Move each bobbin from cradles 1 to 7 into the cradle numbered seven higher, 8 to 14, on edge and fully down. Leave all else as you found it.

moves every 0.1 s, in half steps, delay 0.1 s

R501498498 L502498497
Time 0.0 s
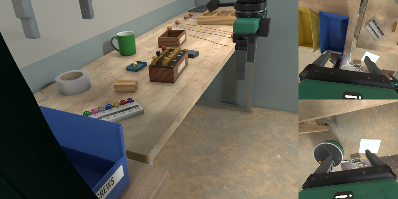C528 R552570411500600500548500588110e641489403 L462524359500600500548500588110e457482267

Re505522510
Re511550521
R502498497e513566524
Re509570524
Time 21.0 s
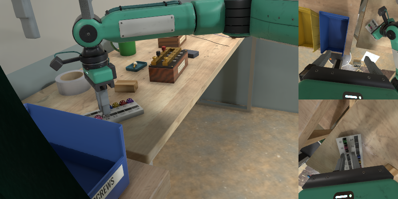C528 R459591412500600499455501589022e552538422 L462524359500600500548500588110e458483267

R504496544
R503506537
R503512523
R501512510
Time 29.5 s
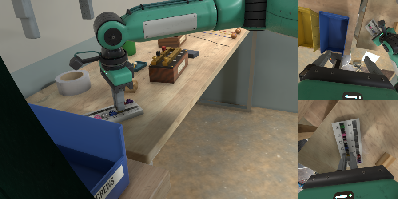C528 R469592416493599512456486589011e564536426 L462524359500600500548500588110e458483267

R503498495
R503498495498500499500
R502502497491500495500
R498506499484500492500
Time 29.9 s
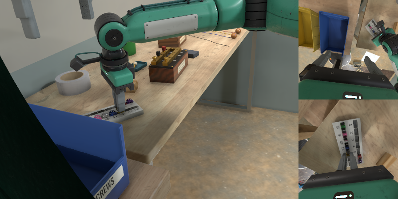C528 R469592415493599512456486589011e564536426 L462524359500600500548500588110e457483267

R498508499484500492500
R500508500487500494500
R501504498493500496500
hold
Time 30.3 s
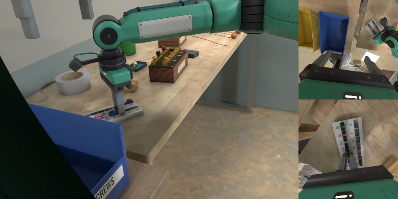C528 R469594416499600501455499589011e563538426 L462524359500600500548500588110e457483267

hold
hold
R501498498500500500511
hold
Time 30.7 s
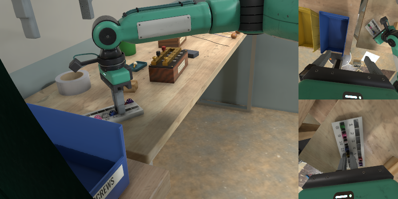C528 R469595415499600500455500589011e562538426 L462524359500600500548500588110e458483267

hold
hold
R499492497
R501482498498500499500
R503476502
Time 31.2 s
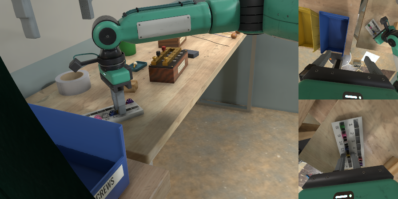C528 R469594416500600500455500589022e562538426 L462524359500600500548500588110e458483267

R503478511
R502484524
R503492542
R503500542
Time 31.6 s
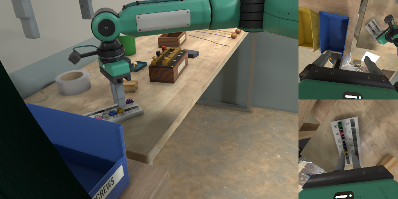C528 R469590419500600499455501589022e562537426 L462524359500600500548500588110e458483267

R503508530
R502514515
R501516505
R500512500
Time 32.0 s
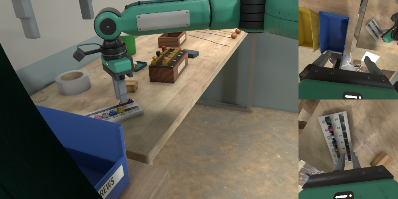C528 R470592426500600499455501589022e563538426 L462524359500600500548500588110e457483267

R499506497
R502502497
R502500497
hold
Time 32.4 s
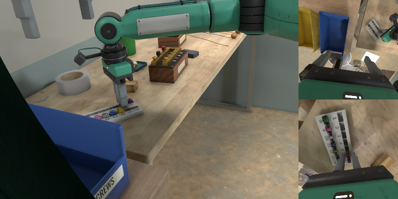C528 R470595426500600499455501589022e563539426 L462524359500600500548500588110e457483267

hold
R501498498500500500487
hold
hold
hold
